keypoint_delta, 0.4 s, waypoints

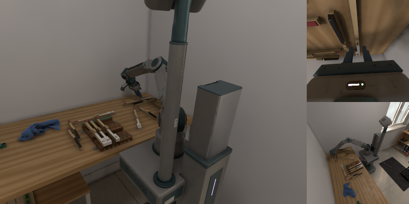R -82 588 1422, 40 86 32, -62 0 78, 28. Base. Camera 649, 2 41 91, 100 -5 0

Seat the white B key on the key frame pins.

R501526499500500501500499501 B500500500
